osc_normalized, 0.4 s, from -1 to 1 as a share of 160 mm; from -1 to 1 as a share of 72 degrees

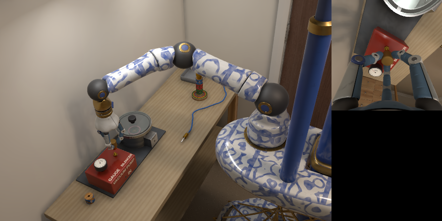R 567 275 147, -1 1 -100, -100 3 1, 21, tips 0 -18 146, 17 10 147, -15 9 146. Base. Camera -144 919 1066, 44 -63 -64, -86 -51 -9

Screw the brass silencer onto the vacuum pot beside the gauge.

[0.002, 0.013, -0.013, 0.000, 0.000, 0.000, 0.91, 0.000, -0.019, 0.013, 0.019, 0.013, 0.019, -0.020, 0.013, 0.013, 0.000, 0.000, 0.000]
